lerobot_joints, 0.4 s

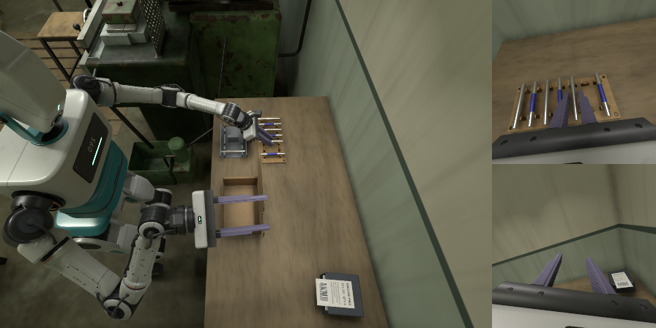R joints 47 32 -19 119 16 -68 -123, 645 -230 379, 99 10 -7, 6 -89 -45, 60. L joints 55 26 -48 71 -149 65 33, 725 230 33, 65 0 -76, 1 -100 0, 21. Torso joints 334. Base. Camera 599 -436 965, 1 51 -86, 100 -2 0
{"right_j1.pos": 46.7, "right_j2.pos": 31.8, "right_j3.pos": -19.1, "right_j4.pos": 118.8, "right_j5.pos": 16.2, "right_j6.pos": -68.3, "right_j7.pos": -123.4, "right_grip.pos": 47, "left_j1.pos": 55.1, "left_j2.pos": 26.0, "left_j3.pos": -47.8, "left_j4.pos": 71.3, "left_j5.pos": -148.9, "left_j6.pos": 65.4, "left_j7.pos": 33.0, "left_grip.pos": 17, "t1.pos": 334.0, "forward.pos": 0.0, "left.pos": 0.0, "turn_left.pos": 0.0}

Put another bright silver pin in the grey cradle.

{"right_j1.pos": 46.7, "right_j2.pos": 31.8, "right_j3.pos": -19.1, "right_j4.pos": 118.8, "right_j5.pos": 16.2, "right_j6.pos": -68.3, "right_j7.pos": -123.4, "right_grip.pos": 47, "left_j1.pos": 55.1, "left_j2.pos": 26.0, "left_j3.pos": -47.8, "left_j4.pos": 71.3, "left_j5.pos": -148.9, "left_j6.pos": 65.3, "left_j7.pos": 33.0, "left_grip.pos": 7, "t1.pos": 334.0, "forward.pos": 0.3, "left.pos": 0.0, "turn_left.pos": 0.0}
